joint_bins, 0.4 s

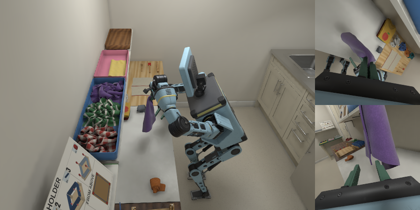R joints 88 37 -62 144 27 -56 46, 429 16 207, 55 80 -25, 82 -57 -1, 45. L joints 154 29 -75 92 114 -91 91, 483 57 411, 24 -36 -90, 25 -87 42, 3. Torso joints 315. Base. Camera 524 1316 1348, -5 -78 -62, -100 5 2

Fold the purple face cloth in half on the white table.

128 128 128 128 128 128 128 105 128 128 128 128 128 128 128 11 128 128 128 128
